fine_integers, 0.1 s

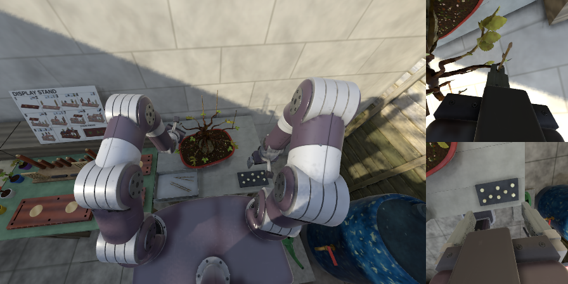R 303 -284 209, 13 -5 -99, -1 -100 5, 94. L 562 87 245, 85 -17 -50, 40 82 40, 2. Base. Camera 11 -14 892, 55 -8 -83, -15 -99 0
30257,-28432,20878,30854,-170,1953,9400,56219,8723,24514,7063,19810,1738,231,0,0,0

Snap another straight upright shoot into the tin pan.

30286,-28374,20891,30856,-167,1949,9400,56211,9104,24359,6824,19836,1745,26,-6,-6,-4
